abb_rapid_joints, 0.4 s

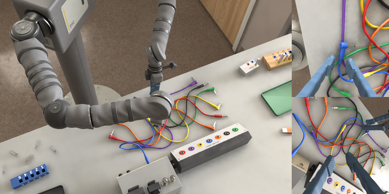R joints 90 45 -87 78 -109 107 -11, 597 -256 217, -8 27 -96, -16 95 28, 26. L joints 79 16 -102 94 -126 70 -80, 504 -65 33, 11 -26 -96, 59 -76 28, 26. Camera 767 -806 1411, -19 45 -87, 92 40 1
T_ROB_R: MoveAbsJ [90.4,45.0,-87.3,78.2,-108.8,107.0,-10.6], vmax, fine, tool0;
T_ROB_R: g_MoveTo 26.5;
T_ROB_L: MoveAbsJ [79.1,15.7,-102.3,93.6,-125.7,70.1,-79.9], vmax, fine, tool0;
T_ROB_L: g_MoveTo 25.9;

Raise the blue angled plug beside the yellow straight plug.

T_ROB_L: MoveAbsJ [77.9,15.1,-102.6,92.0,-125.7,69.2,-80.3], vmax, fine, tool0;
